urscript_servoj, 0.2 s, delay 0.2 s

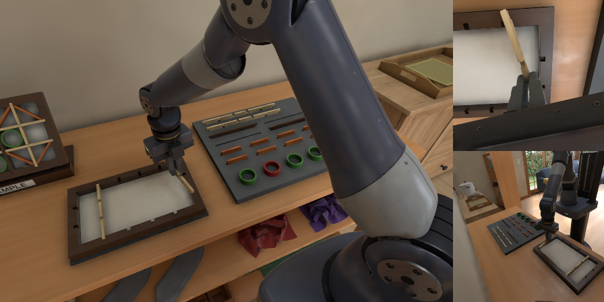R joints -27 50 78 -1 52 14, 510 230 82, 1 -1 -100, 23 -97 1, 6. Torso joints 524. Base. Camera 6 302 605, 67 -30 -68, -41 -91 0
servoj([-0.4749, 0.8678, 1.3695, -0.0107, 0.9006, 0.2466])
rq_move(240)
set_torso([0.524])
set_base([0.000, 0.000, 0.0000])

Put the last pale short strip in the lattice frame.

servoj([-0.5405, 0.9266, 1.3404, -0.0045, 0.8754, 0.5414])
rq_move(254)
set_base([0.000, 0.000, 0.0001])
